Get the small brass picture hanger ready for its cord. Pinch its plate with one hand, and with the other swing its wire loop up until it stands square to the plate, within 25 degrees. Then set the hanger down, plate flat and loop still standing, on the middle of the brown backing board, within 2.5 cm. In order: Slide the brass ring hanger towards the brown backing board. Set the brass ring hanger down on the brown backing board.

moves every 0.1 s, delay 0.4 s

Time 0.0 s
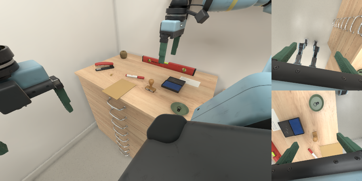C538 R534537354501600500438500421110e599494315 L448549283500600500561500579110e412506215

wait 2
R501501502500499501500
R503502506500498503500
R505504510501496504500
R505505513501495506500e510520508
R505507516501493507500e511527511
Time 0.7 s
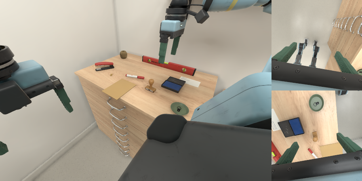C538 R534537354500600500438500421110e599494315 L448549283500600500561500579110e412506215

R504510519502491508500e511531512
R502513521503489508500e509535514
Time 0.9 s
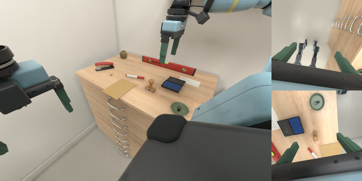C538 R535538355498600500440499420110e600495315 L448549283500600500561500579110e412506215

R498515521503488509500e506539517
R494517522503486509500e501540519
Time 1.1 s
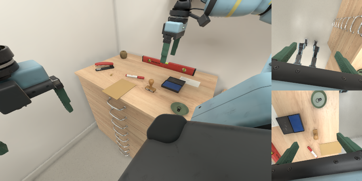C538 R536539358493600500443496418110e602500316 L448549283500600500561500579110e412506215

R488517523505484508500e495540521
R480516522506483508500e488539523
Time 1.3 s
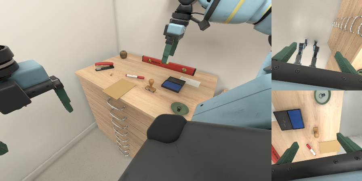C538 R537541363487599501450495414110e605506319 L448549283500600500561500579110e412506215

R473515520507482508500e482537524
R467513518508481507500e477535525
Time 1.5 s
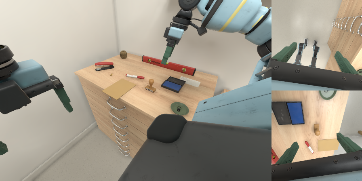C538 R536545367479598502459493409110e606515323 L448549283500600501561500579110e412506215

R461508516509480506500e471530524
R458503513510480505500e467524524
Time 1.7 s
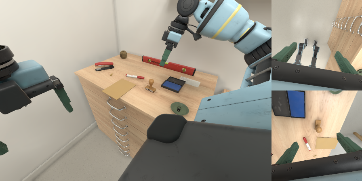C538 R533548372473596503471495404110e605523327 L448549283500600500561500579110e412506215

R455500510511481503500e464518521 Le500500500
R455496506512482502500e464512518
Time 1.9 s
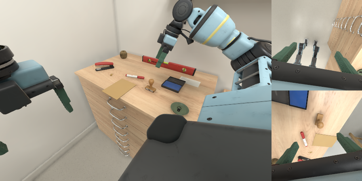C538 R527552376467594503485498401110e602531332 L448549283500600500561500579110e412506215

R457490504512483502500e466505515
R460489501511484502500e468502512
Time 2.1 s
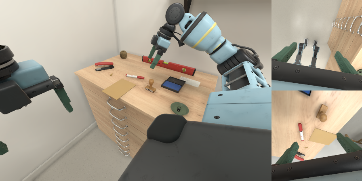C538 R518553380463593504501505400110e595539338 L448549283500600500561500579110e412506215

R464487500511486501500e470498510
R469488499510488500500e475497507
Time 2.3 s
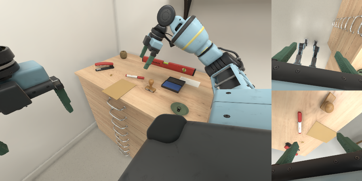C538 R508553382460592506515513402110e587543342 L448549283500600500561500579110e412506215

R475489498508491500500e480497505
R483492498506494500500
